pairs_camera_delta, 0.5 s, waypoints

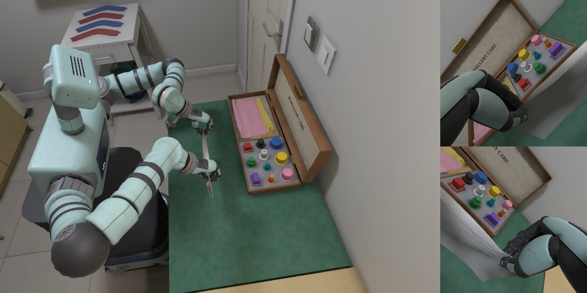R -34 99 805, 7 60 80, 99 -15 3, 0, tips 13 31 104, 18 43 105, 4 45 105. L -59 -53 922, 7 60 80, -99 14 -3, 1, tips 13 -31 104, 17 -43 105, 4 -44 105. Base. Camera 883, -7 -60 -80

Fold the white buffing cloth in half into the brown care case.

R: position x=+0 y=-2 z=+1 grip=-1 thumb thumb_x=+1 thumb_y=+11 thumb_z=-4 index index_x=-1 index_y=-7 index_z=-3 middle middle_x=+0 middle_y=-4 middle_z=-2 | L: position x=+0 y=-1 z=+1 grip=-1 thumb thumb_x=+1 thumb_y=-10 thumb_z=-4 index index_x=-1 index_y=+7 index_z=-3 middle middle_x=-1 middle_y=+4 middle_z=-2 | base forward=+0 left=+142 turn_left=+0.0
